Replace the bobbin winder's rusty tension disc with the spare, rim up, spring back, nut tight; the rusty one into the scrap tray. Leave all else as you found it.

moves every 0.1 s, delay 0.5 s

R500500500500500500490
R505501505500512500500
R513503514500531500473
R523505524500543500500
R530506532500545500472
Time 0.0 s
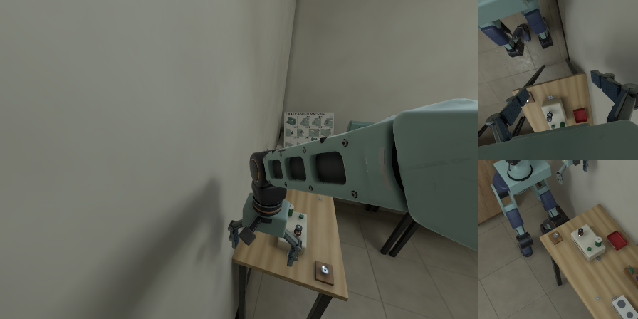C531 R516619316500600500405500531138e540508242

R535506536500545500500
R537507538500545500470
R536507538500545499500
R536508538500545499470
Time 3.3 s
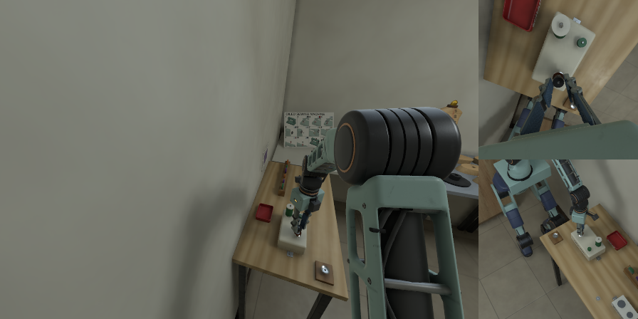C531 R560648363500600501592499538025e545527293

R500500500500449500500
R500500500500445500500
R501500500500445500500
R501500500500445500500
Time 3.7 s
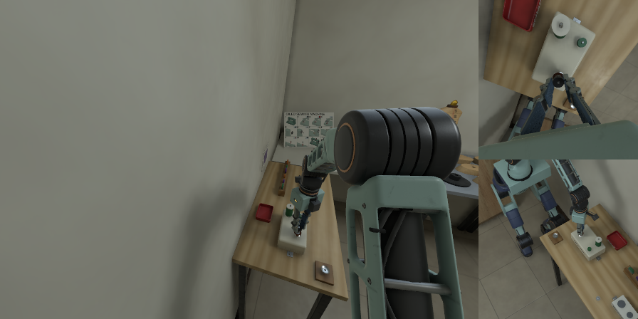C531 R560648363500600501592499540025e545527293

R501500501500445500500
R501500501500445499500e518501497
R501500501500445499500
R501500501500445500500
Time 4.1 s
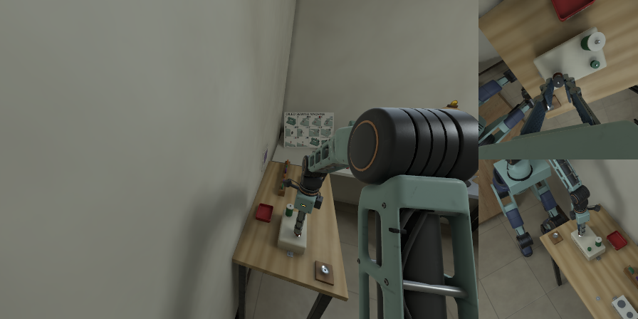C531 R560648363500600501541499591025e550526292

R501500502500445500500
R501500502500445500500
R501500502500445499500
R500500502501445499500
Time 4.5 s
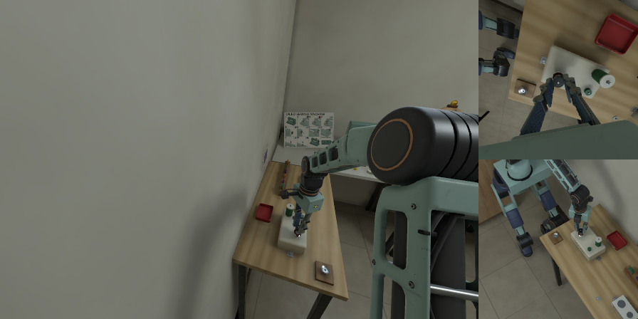C531 R560648363500600501460499591025e557526291

R500500502501445500500
R500500502500445500500
R500500502500445499500e519507499
R499500502501445500500
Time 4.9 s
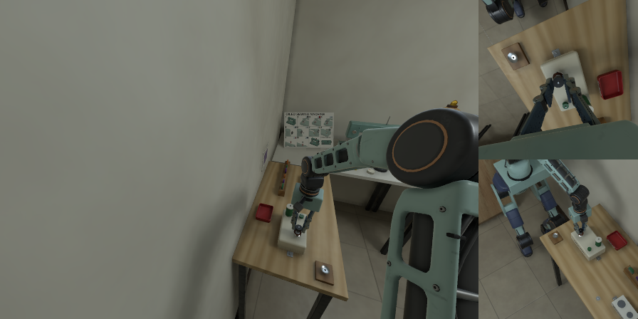C531 R560648362500600501405499531025e564528290

R499500502501446500500
R499500502501445500500
R499500502500445500500
R499500502500444500500
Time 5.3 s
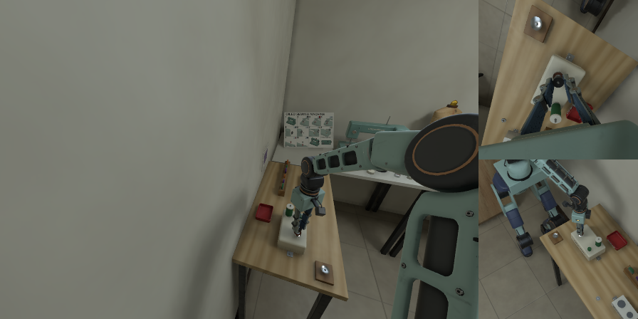C531 R560648362500600501414500450025e570529290

R499500501501445500500e520511498
R499500501500445500500
R499500501500444500500
R499500501500445500500
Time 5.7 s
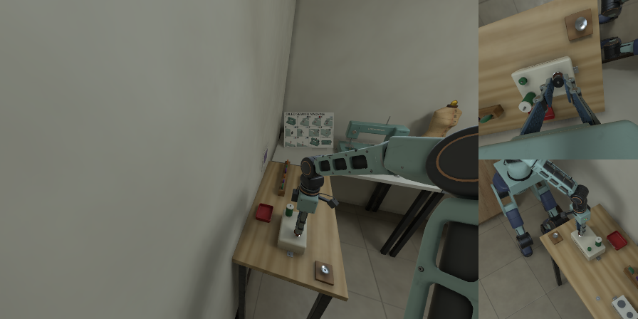C531 R560648363500600501479501402025e578533289

R499500501500458500510
R499500501500480500500
hold
hold
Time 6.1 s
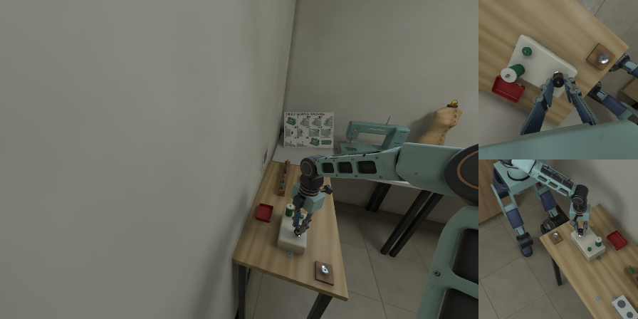C531 R560648363500600501558501419025e586537288

R500500499
hold
hold
R500500500500523500500e496496500
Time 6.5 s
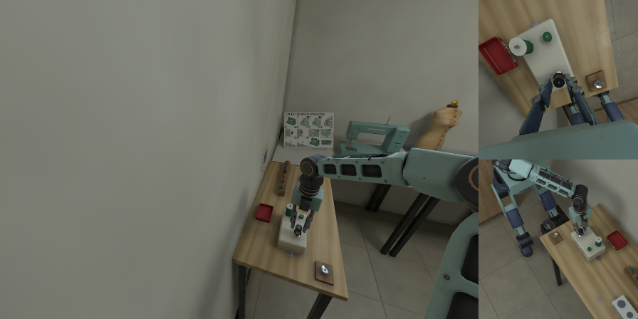C531 R560648363500600502590501457035e591541288

R500500500500546501500
R500500500500554501500
R500500500500556500500
R500500500500555500500
R500500500500555500500
R500500500500554501500
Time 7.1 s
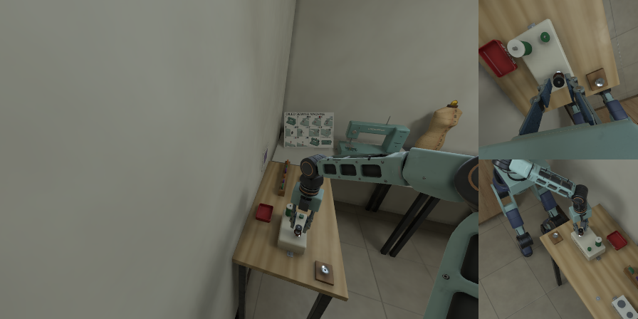C531 R560648363500600501583501444035e591541288

R500499500500554501500e485492500
R500500499500555500500
R500500500500555500500
R500500500500554500500
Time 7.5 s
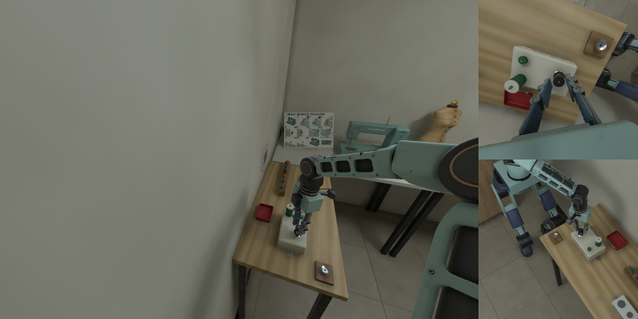C531 R560648363500600501514501401035e583535289

R500500500500555501500
R500500500500555501500
R500499500500555500500e486496501
R500499500500555500500
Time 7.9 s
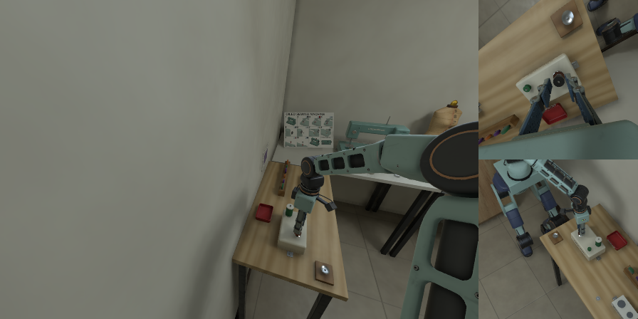C531 R560648363500600502436501423035e575531289

R500500500500555501500
R500500500500555501500
R500500500500555500500
R500500500500555500500
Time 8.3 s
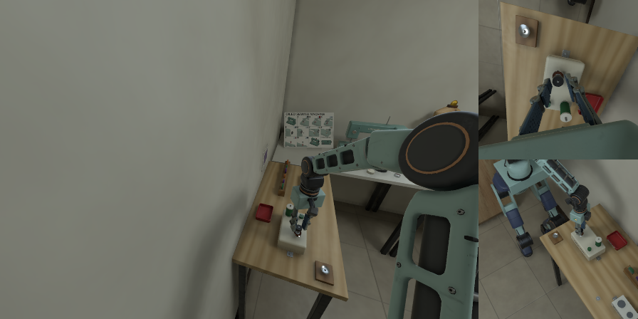C531 R560648363499600501400499496035e567528290

R500500500500555500500
R500500500500554500500
R499500500500554501500
R500500500500556501500
